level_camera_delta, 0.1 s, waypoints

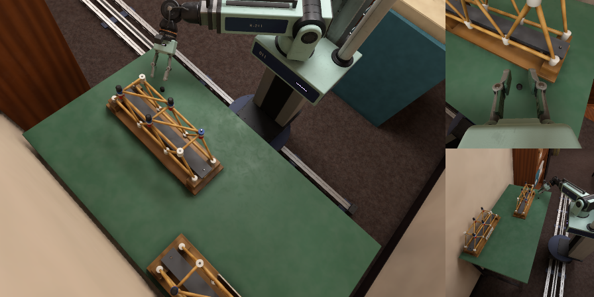R -124 913 660, -18 61 -77, -97 0 23, 34. Base. Camera 1012, 12 92 38, 99 -12 0

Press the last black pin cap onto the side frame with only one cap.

R504535502502500500500 B500500500
